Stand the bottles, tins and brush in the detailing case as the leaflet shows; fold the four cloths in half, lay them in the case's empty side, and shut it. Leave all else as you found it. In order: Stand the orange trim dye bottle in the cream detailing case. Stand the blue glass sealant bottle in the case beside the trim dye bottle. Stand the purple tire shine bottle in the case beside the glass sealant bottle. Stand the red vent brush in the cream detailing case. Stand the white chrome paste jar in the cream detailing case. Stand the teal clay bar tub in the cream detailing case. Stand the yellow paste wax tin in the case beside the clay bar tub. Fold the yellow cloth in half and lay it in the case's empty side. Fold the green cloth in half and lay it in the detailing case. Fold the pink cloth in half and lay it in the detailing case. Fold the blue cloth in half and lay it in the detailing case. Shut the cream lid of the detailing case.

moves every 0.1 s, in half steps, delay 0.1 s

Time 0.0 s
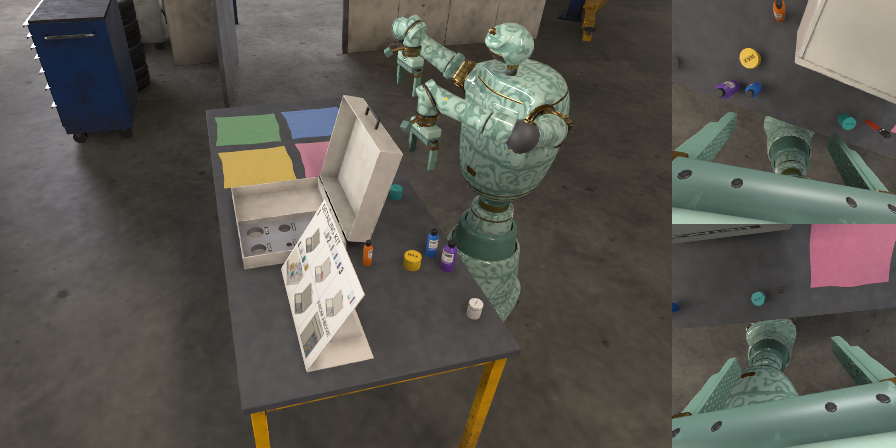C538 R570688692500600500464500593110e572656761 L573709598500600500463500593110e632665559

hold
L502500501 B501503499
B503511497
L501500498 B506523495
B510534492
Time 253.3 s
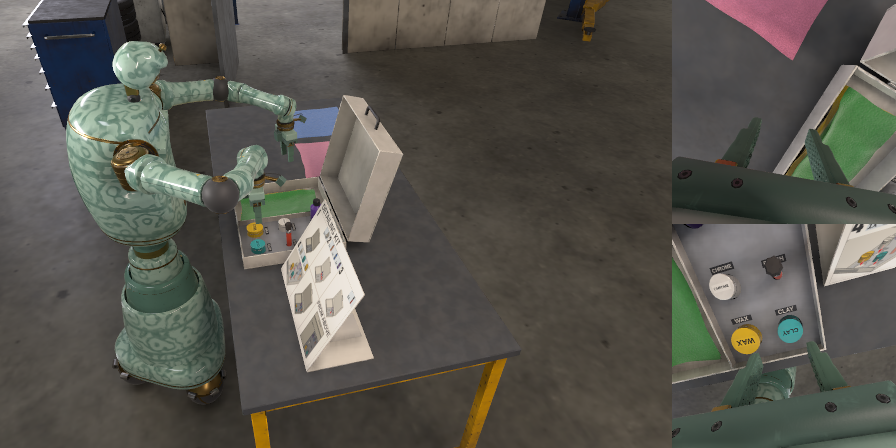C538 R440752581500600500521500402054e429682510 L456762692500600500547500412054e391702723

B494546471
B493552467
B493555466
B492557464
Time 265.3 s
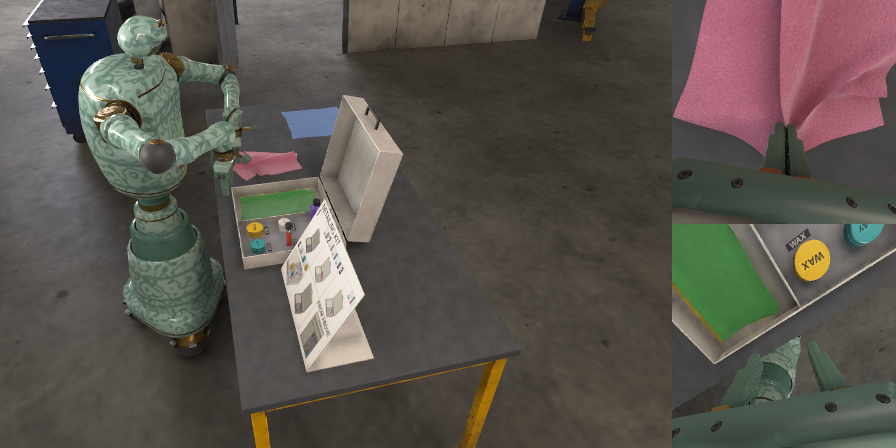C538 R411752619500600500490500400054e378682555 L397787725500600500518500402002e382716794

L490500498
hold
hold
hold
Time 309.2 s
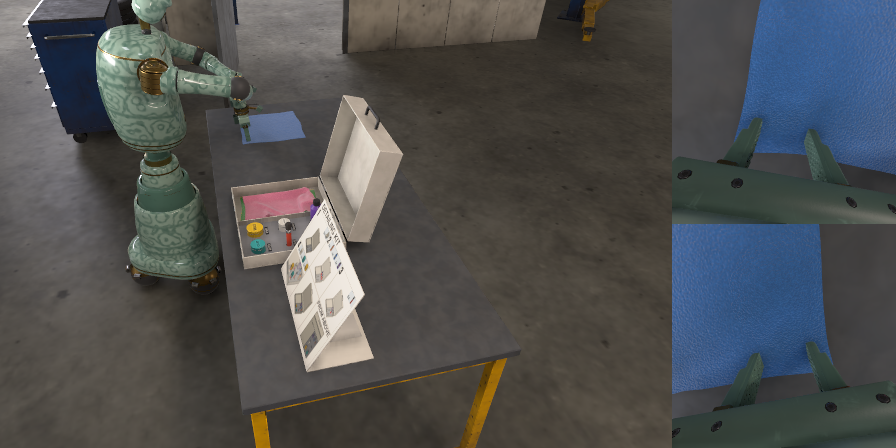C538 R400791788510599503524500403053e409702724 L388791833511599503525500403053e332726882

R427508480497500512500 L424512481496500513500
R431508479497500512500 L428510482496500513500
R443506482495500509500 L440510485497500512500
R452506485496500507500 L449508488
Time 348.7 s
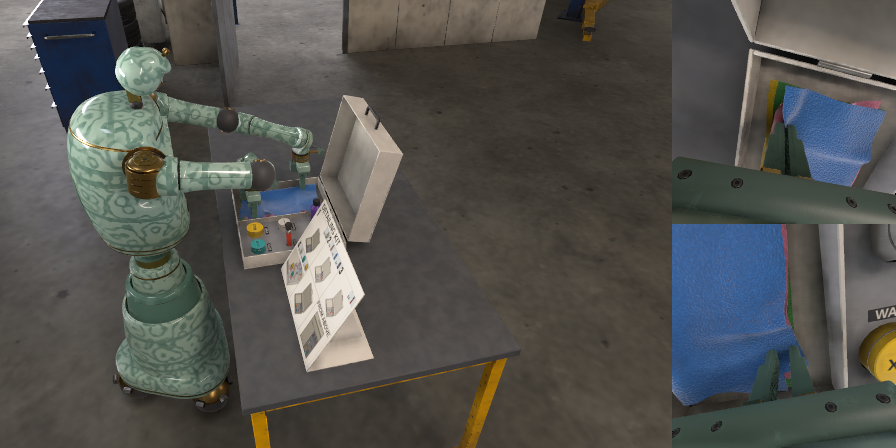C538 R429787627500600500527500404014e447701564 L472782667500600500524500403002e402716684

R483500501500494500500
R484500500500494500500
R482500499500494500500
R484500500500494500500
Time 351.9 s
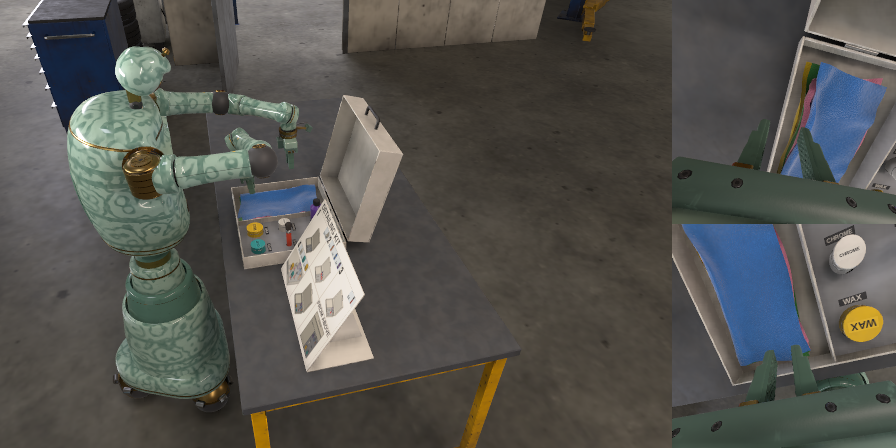C538 R432754628513597519511518402022e451681552 L456760679501600501525501403041e388706710

R551426504522528487500e503478459 L419472559499500502504
R553426504522528487500e500476463 L414478557
R555426505520526487503e498476468 L410486554499500502504
R555426505520526487500e497476472 L410488554
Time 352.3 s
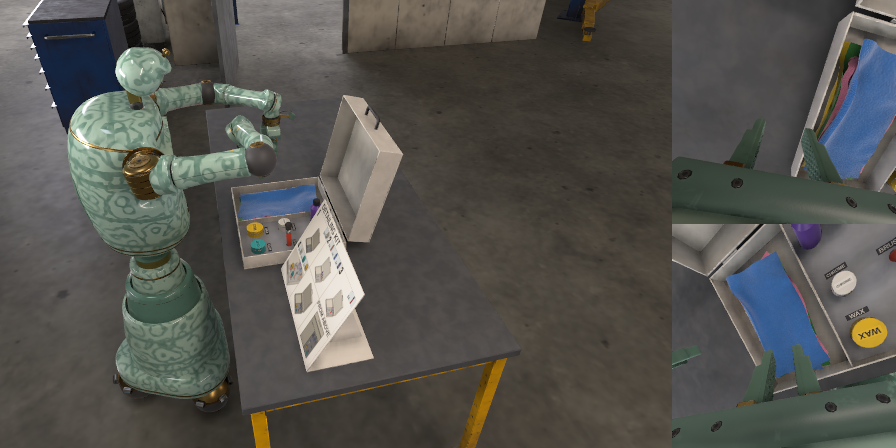C538 R443737629526592530493533406025e451675544 L439754691500600501525501403049e371703723

R555430503522526489500e495474472 L408492553499500502504
R555428503522526489500e494472476 L413490553
R555426503522528487500e494476484 L418490548
R553428502520528487500 L436496536
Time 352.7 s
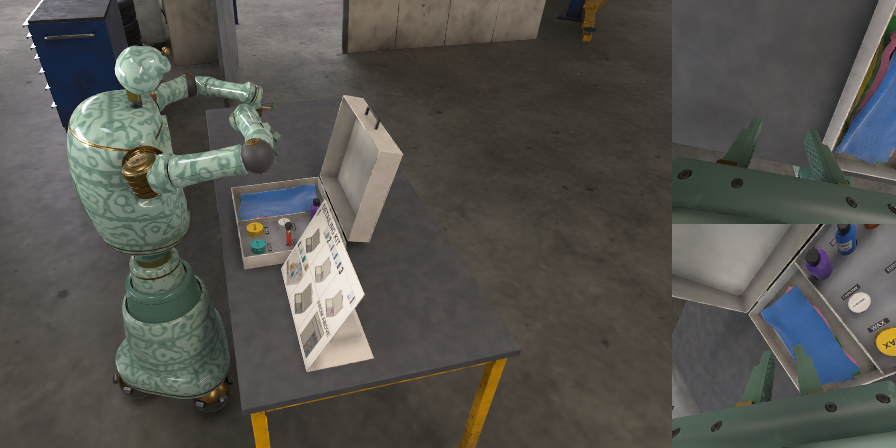C538 R453724630538585537481546414025e450671540 L423752701501600501525501403053e356701729

R557426503520526487503 L462494525
R560430502522526487500 L482496512
R564436501522528487500
R566440502522528487500 L498500499
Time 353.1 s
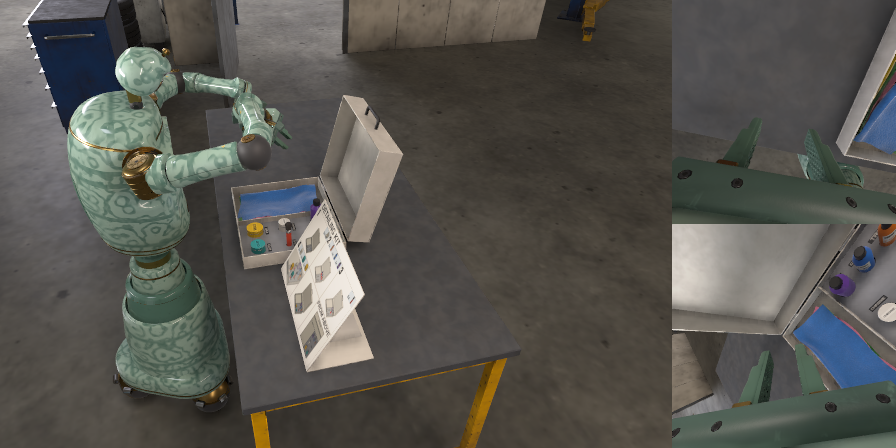C538 R467707631554573541468563429028e449666537 L413751706500600501525501403053e346699732

R569442505522526487500
R570444503522526489500
R572444503520526489500
R572446503520526487500
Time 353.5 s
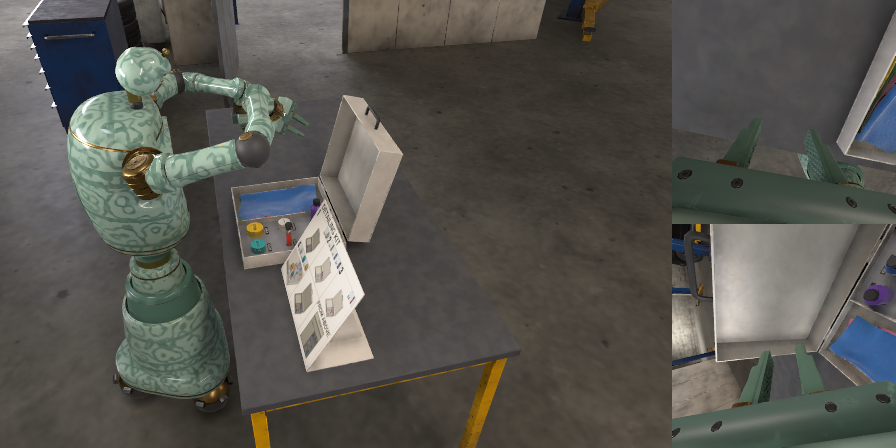C538 R480697631566564540462574445028e448665537 L413751706500600501525501403053e346699732

R570446503522526487500e496486515
R574452504522526487500e492476521
R578458505520526487500e490474528
R587474510518524488500e493486540
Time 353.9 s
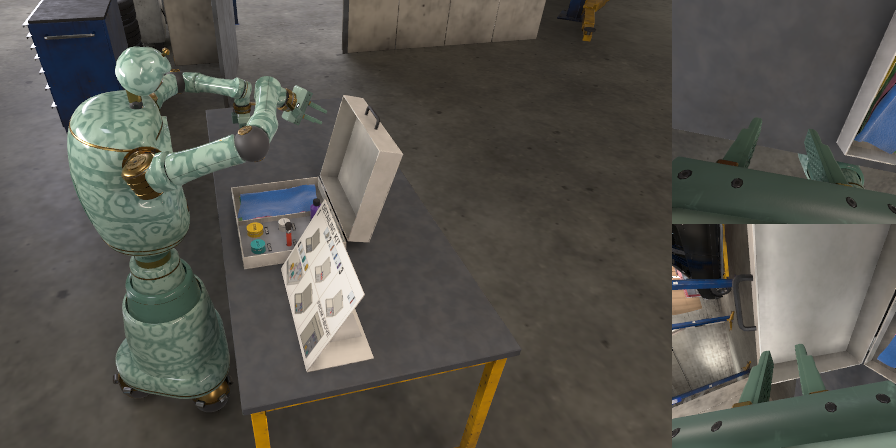C538 R495686632578552535459584465028e447662541 L413751706500600501525501403053e346699732

R593490516517522490500e492490550
R597498517517520490500e495500557
R589500514515518492500e494506560
R569502513510514493500e494514550
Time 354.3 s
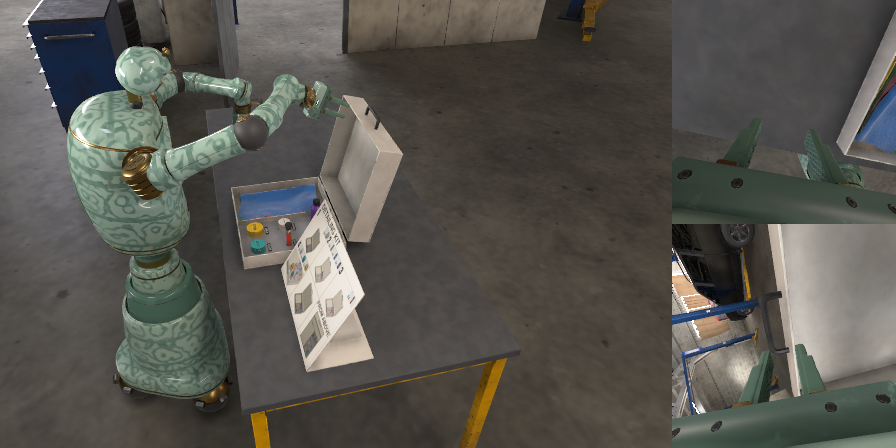C538 R517682635587541526462591484028e446660554 L413751706500600501525501403053e346699732

R543500510508508494500
R520502503
hold
R498500499500500500500
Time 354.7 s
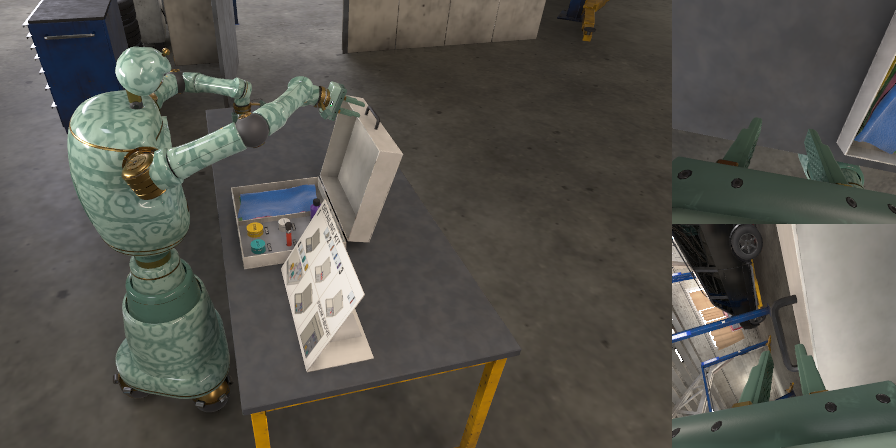C538 R526683637590538523464593491028e445662558 L413751706500600501525501403053e346699732

hold
R500498500
R506500502
R514502502
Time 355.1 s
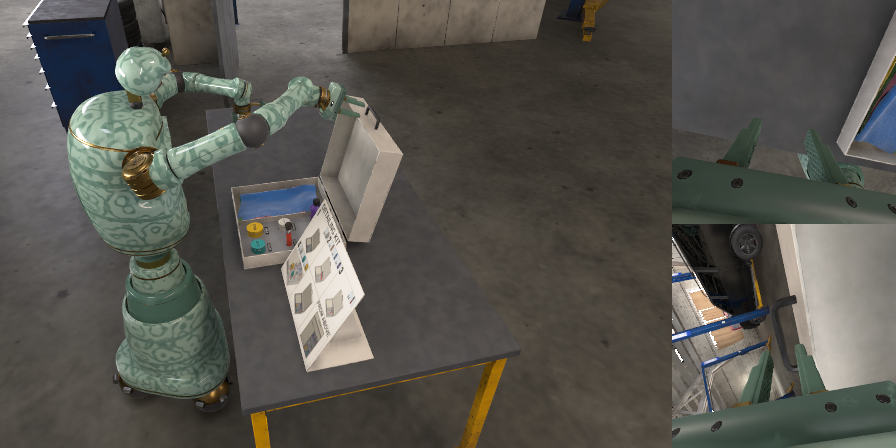C538 R526682637590538523463593491028e445663559 L413751706500600501525501403053e346699732

R525508507
R535510508
R537514508
R535512510
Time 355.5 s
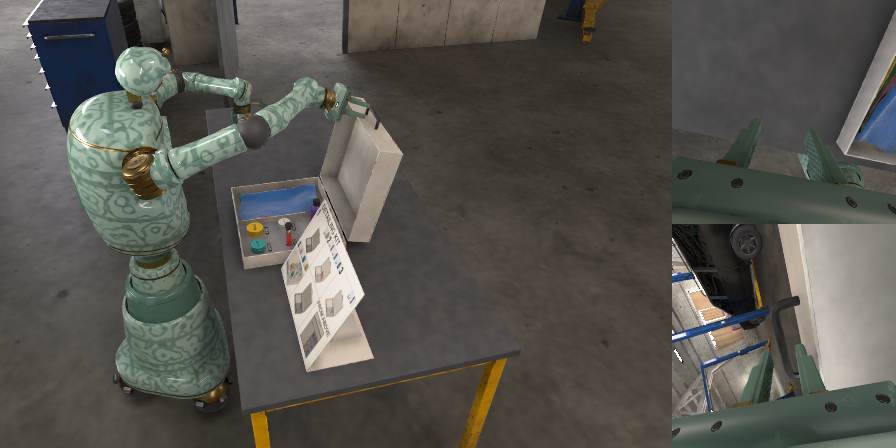C538 R532684638590538523463593491028e445667564 L413751706500600501525501403053e346699732

R533512509
R531512509
R524508504
R514506502
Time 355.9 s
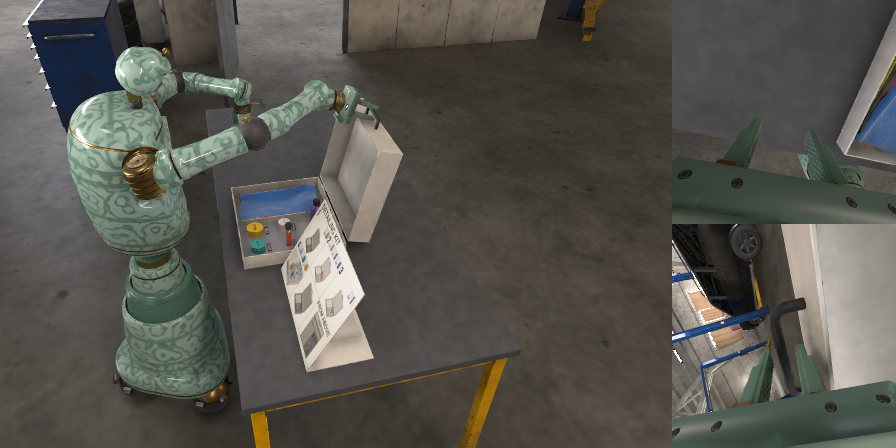C538 R539687640590538523463592491028e443672572 L413751706500600501525501403053e346699732

R506502500
hold
hold
hold
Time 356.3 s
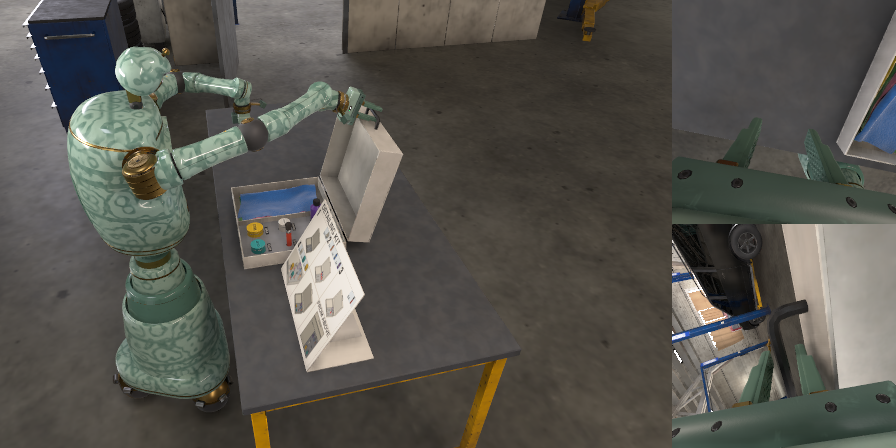C538 R540688640590538523463593491028e443673573 L413751706500600501525501403053e346699732

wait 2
R500496500
hold
R498498501
hold
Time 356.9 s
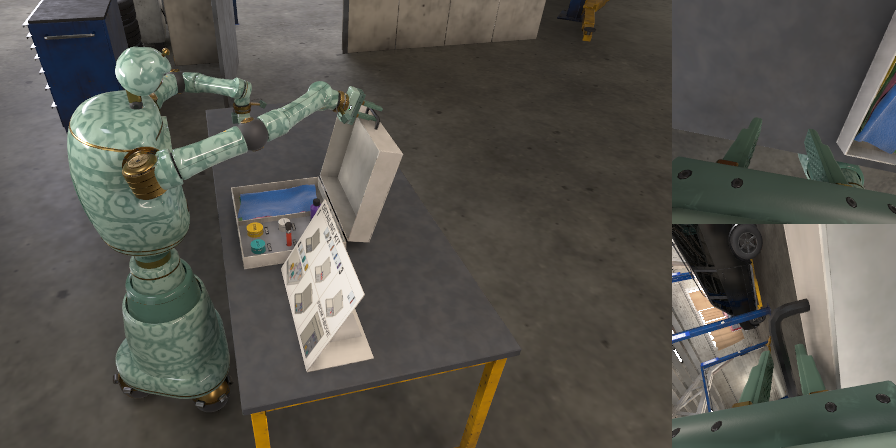C538 R540688640590538523463593491028e443673574 L413751706500600501525501403053e346699732

hold
R499498498500500500497
hold
R500498500500500500497
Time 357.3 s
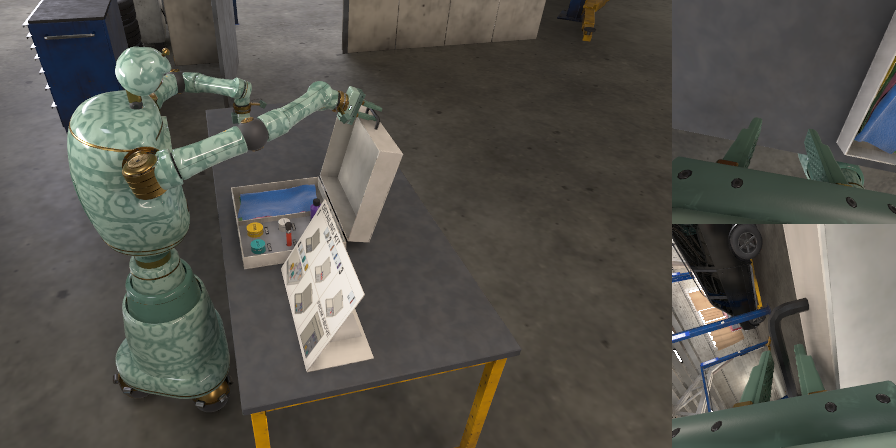C538 R540688640590538523463593491025e443673574 L413751706500600501525501403053e346699732

R500498500500500500497
R498500499500500500497
R498498499500502500497
R498498499500500500497
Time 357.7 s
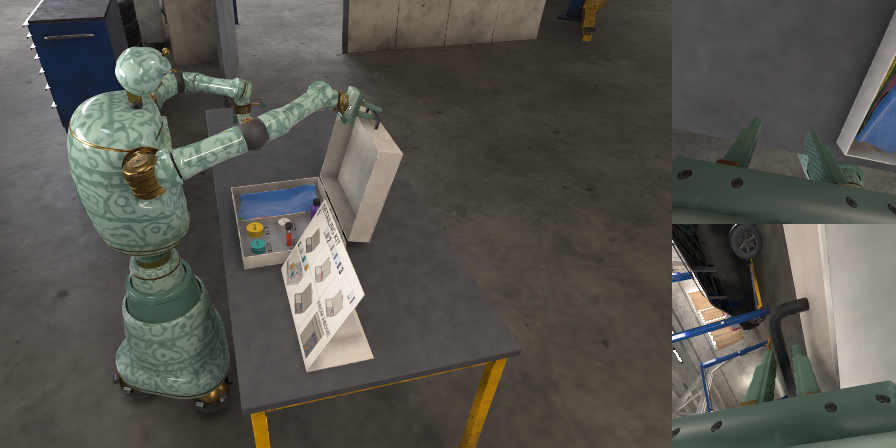C538 R540688640590538522463593491019e443673574 L413751706500600501525501403053e346699732

R498498499500500500497
R501498498501500498497
R500500500501500498497
R498500499500500500497
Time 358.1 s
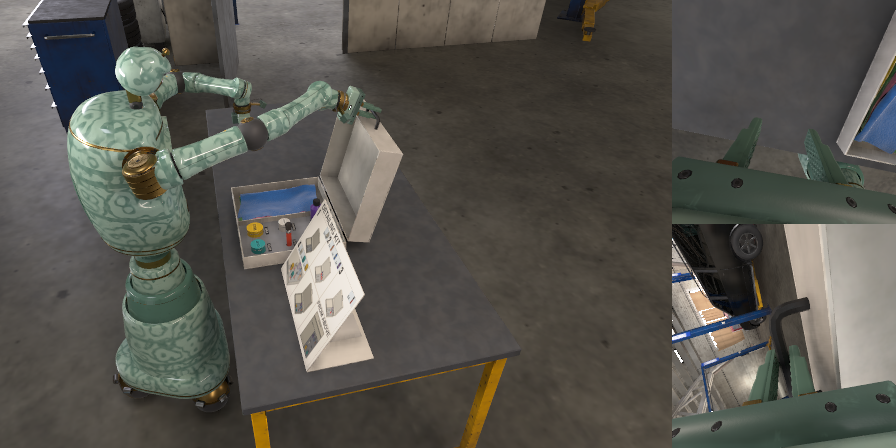C538 R540688641590537523464593491013e443673574 L413751706500600501525501403053e346699732

R498498499500500500497
R498498499500500500497
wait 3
R494496498
R488494497499500502500
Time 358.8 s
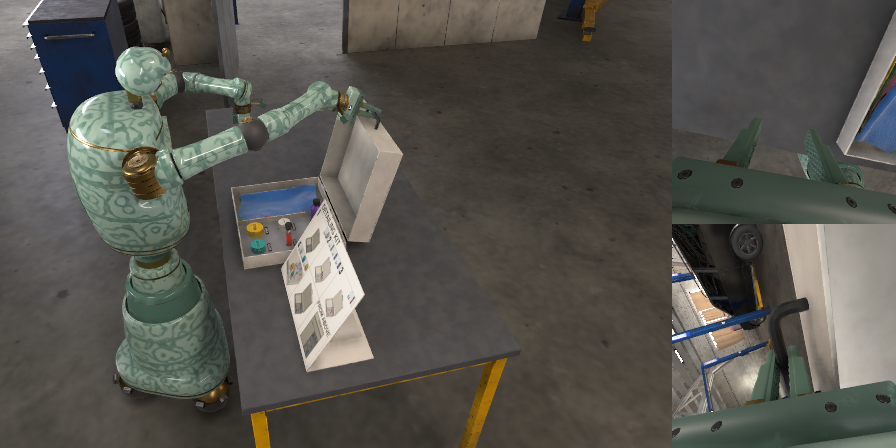C538 R540688640590538523464593491012e443673574 L413751706500600501525501403053e346699732

R477490494498500506500
R465488490498500508500
R452484487498500508500
R442484484497500510500
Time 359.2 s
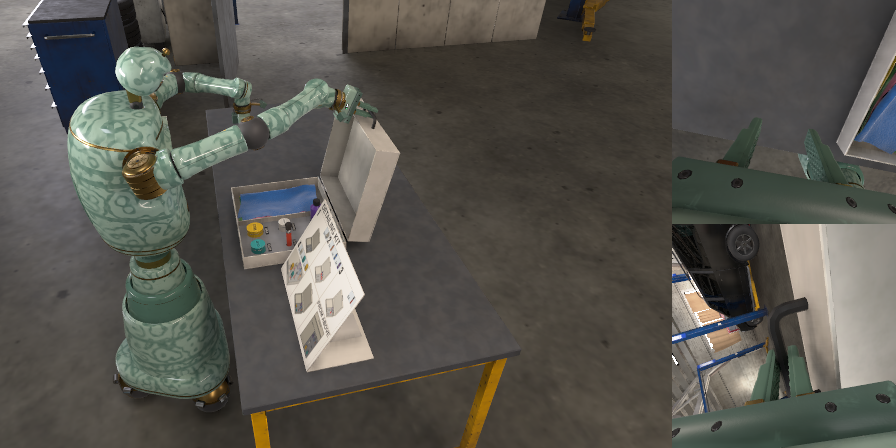C538 R536686640589541522461591490012e444670569 L413751706500600500525501403053e346699732

R433484481496500513500
R427484480496500513500
R425488479496500513500
R425490479496500515500
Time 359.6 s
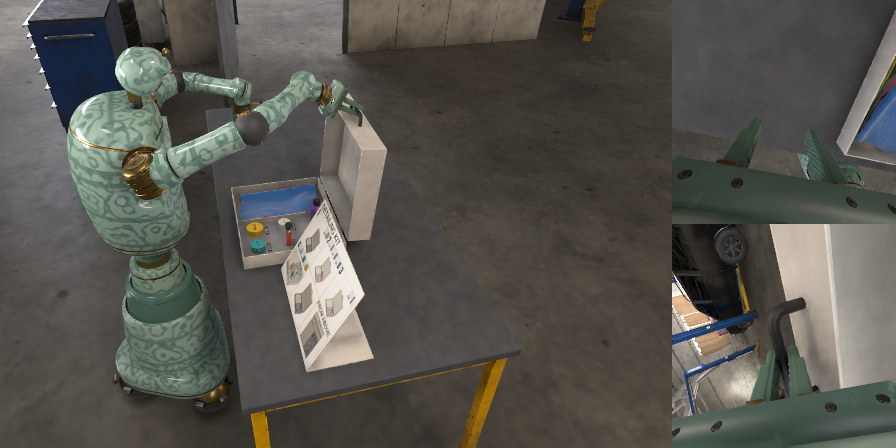C538 R523683636585548521454588488012e445661559 L413751706500600500525501403053e346699732

R425494479496500515500
R425498479496500515500
R425502479496500513500
R423506479496500515500
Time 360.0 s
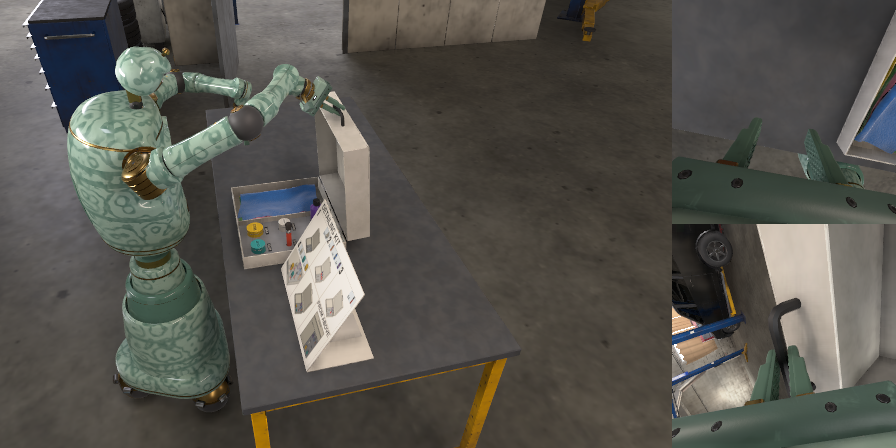C538 R507682632580557520445582486012e443653551 L413751706500600500525501403053e346699732

R425510479496500515500
R425512479496500515500
R427516480494500515500
R427518480496500515500
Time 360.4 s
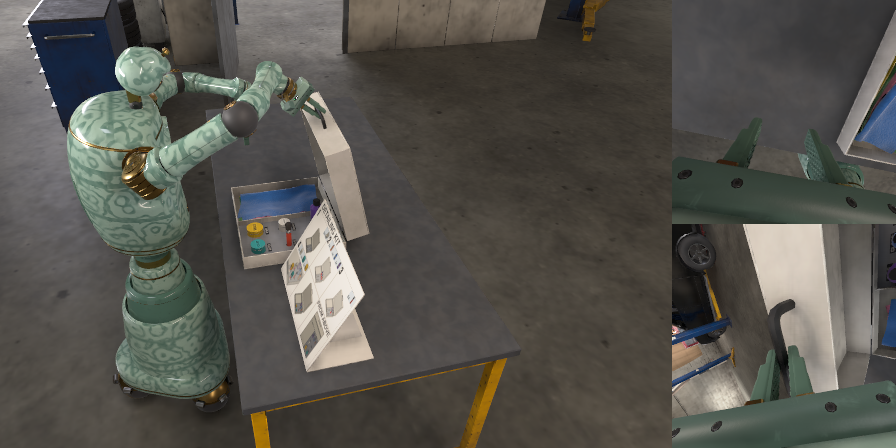C538 R491683628574565519437576484012e440648546 L413751706500600500525501403053e346699732

R434518482496500513500
R445518483497500512500
R462514487495500509500
R475508491496500507500
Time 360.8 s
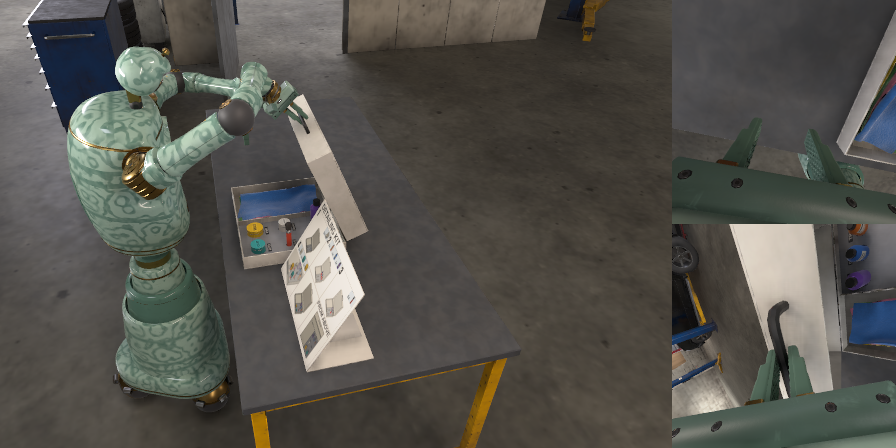C538 R477687625568571517431570483012e439645542 L413751706500600500525501403053e346699732

R489504495
hold
hold
hold
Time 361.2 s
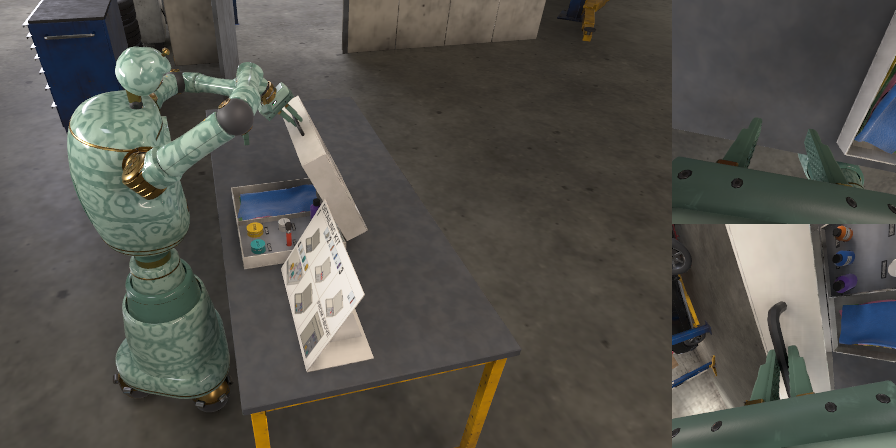C538 R474688624566573516429568482012e439645542 L413751706500600500525501403053e346699732

R497502497
R489504495499500502500
R477510492498500506500
R466516488498500508500
R452522487497500510500
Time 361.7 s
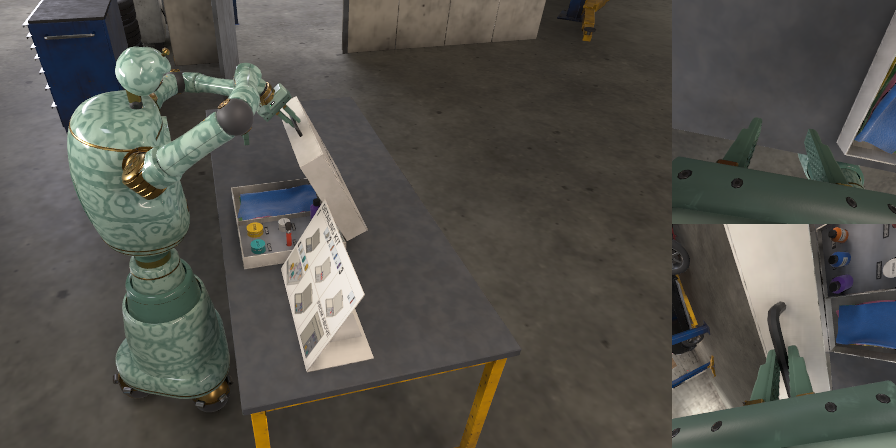C538 R471689623565575516428567482012e439644542 L413751706500600500525501403053e346699732

R444528484497500512500
R438532483496500513500
R436536482494500515500
R438538483496500513500
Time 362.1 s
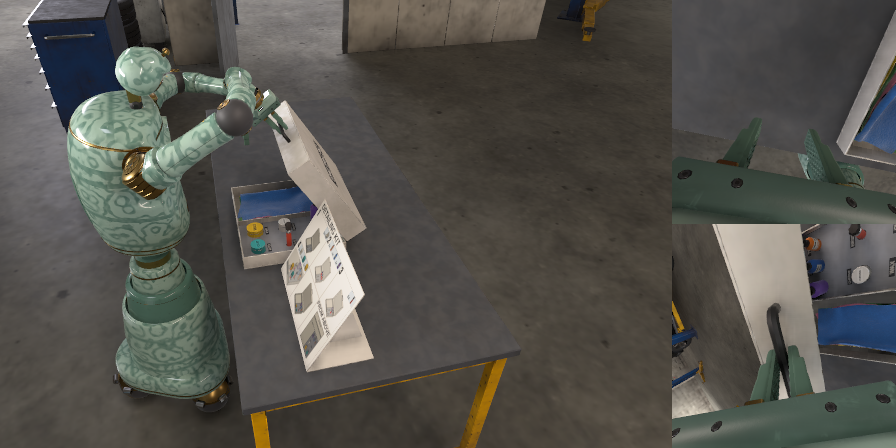C538 R460694620559579515423561481012e439644541 L413751706500600500525501403053e346699732

R440540483496500513500
R442542484496500515500
R442544484496500515500
R444548484496500513500
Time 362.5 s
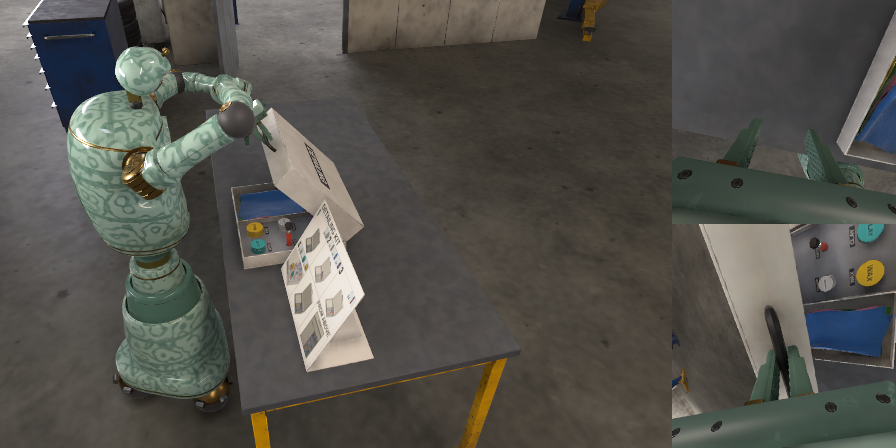C538 R447703617551585513417553480012e440646541 L413751706500600500525501403053e346699732

R448552486496500513500
R448552486496500515500
R450552486496500515500
R452554487496500513500
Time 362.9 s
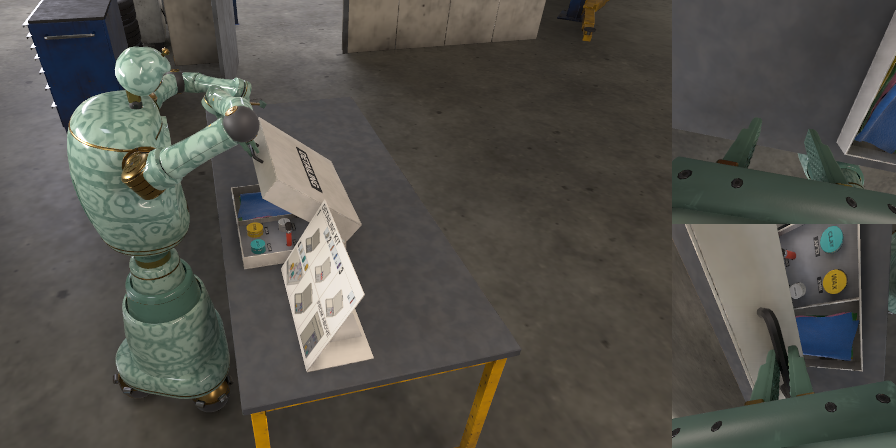C538 R436713614543590511413544478012e442651543 L413751706500600500525501403053e346699732

R454558487496500513500
R456558488496500513500
R458560488496500515500
R460562489496500515500
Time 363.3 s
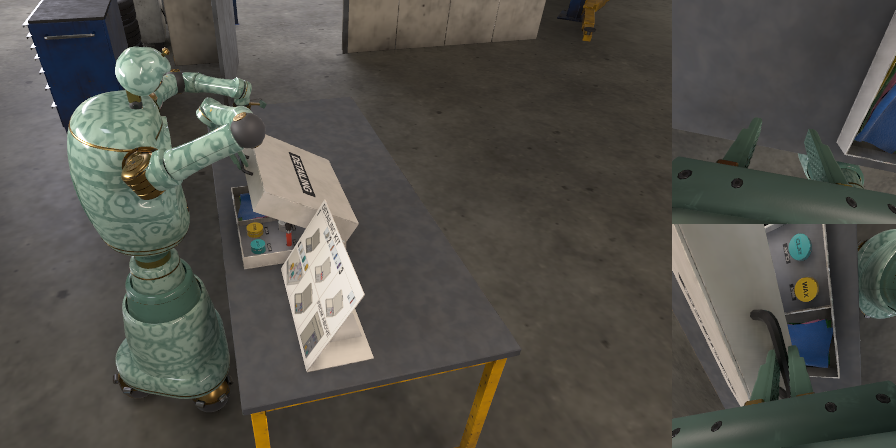C538 R426725612534594509409535477012e445657547 L413751706500600501525501403053e346699732

R461564489496500513500
R465564490496500513500
R467564491496500513500
R469566491496500513500e513562514
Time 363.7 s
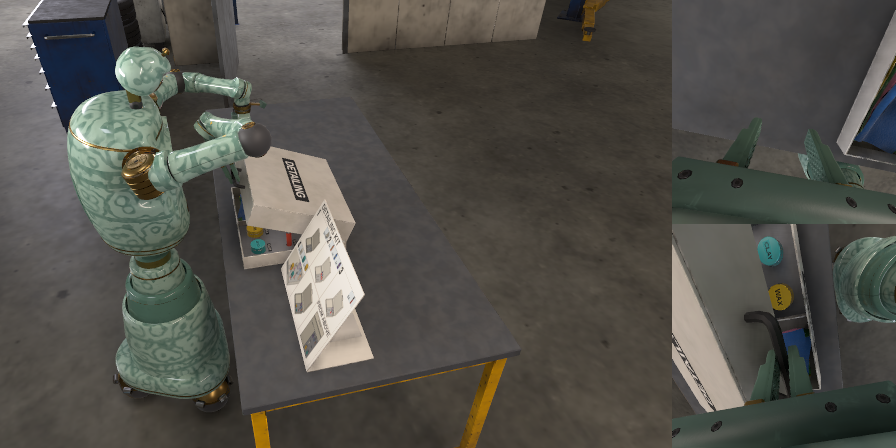C538 R418738610525597506406526477012e448667552 L413751706500600501525501403053e346699732

R471568492496500513500
R475566493496500513500
R479562494496500513500
R483554495497500512500
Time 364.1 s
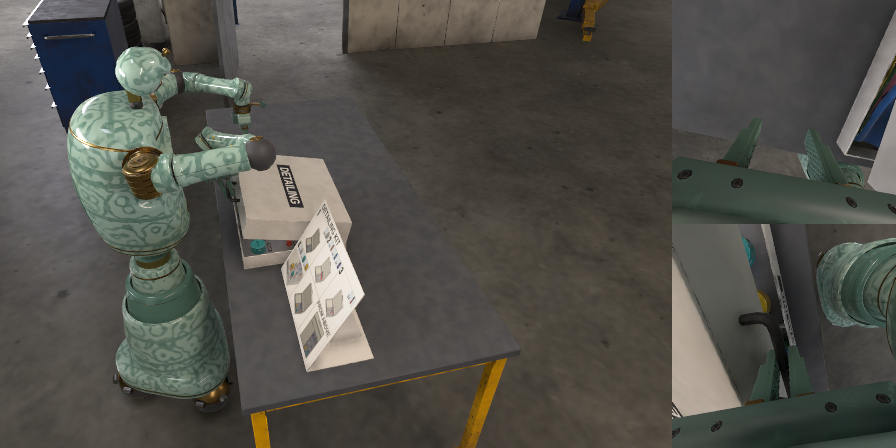C538 R412754608515599503404515476012e450682554 L413751706500600501525501403053e346699732

R487546496497500510500
R490536497498500508500
R492530498498500506500
R496520499499500504500
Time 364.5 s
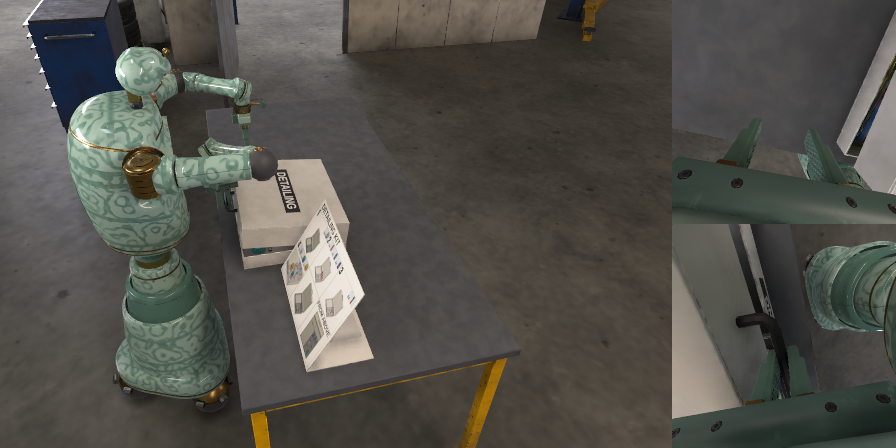C538 R409763608509600502403509476012e451688555 L413751706500600501525501403053e346699732

R498512499
hold
R500502500
hold
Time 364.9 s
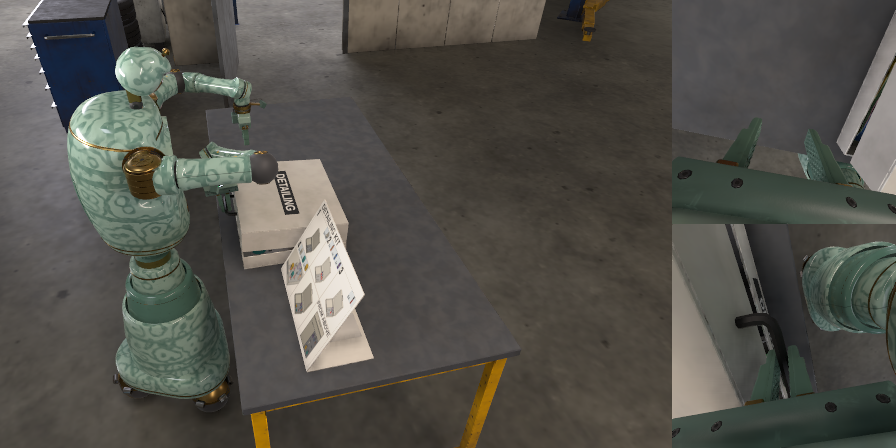C538 R409765607508600501403508476012e451690555 L413751706500600501525501403053e346699732

hold
R500502500501500502500
hold
R500506500499500502500
R498508499
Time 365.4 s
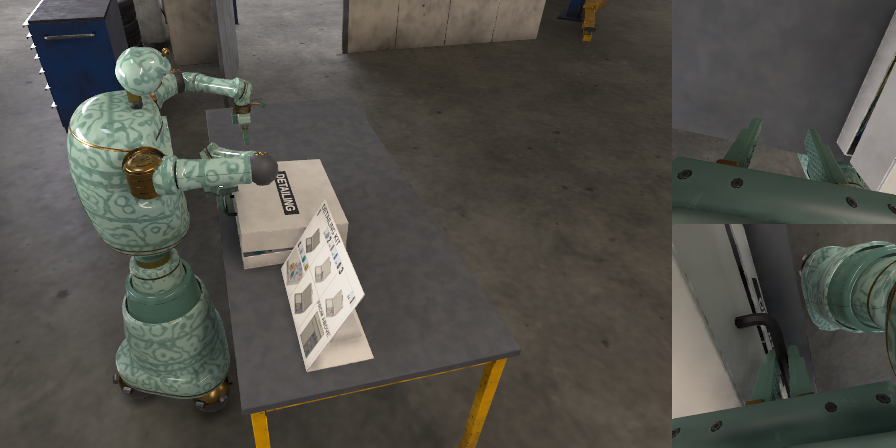C538 R409766607507600502403507476012e451690554 L413751706500600501525501403053e346699732

R498510499499500502500
R498510499
R498510499499500502500
R498510499499500502500
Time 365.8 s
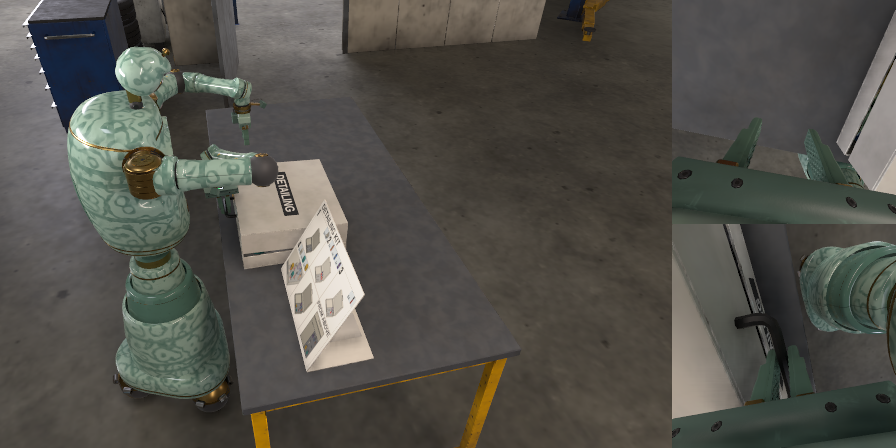C538 R408768607506600501403506476012e451692554 L413751706500600501525501403053e346699732

R498510499499500502500
R498510499499500502500
R498510499499500502500
R498510499499500502500
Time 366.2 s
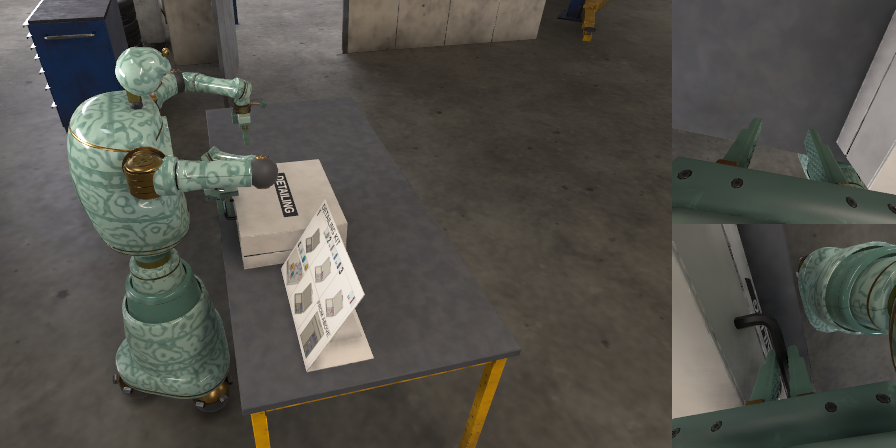C538 R408770607504600501403505476012e451694554 L413751706500600501525501403053e346699732

R500510500499500502500
R500508500
R500498500
hold
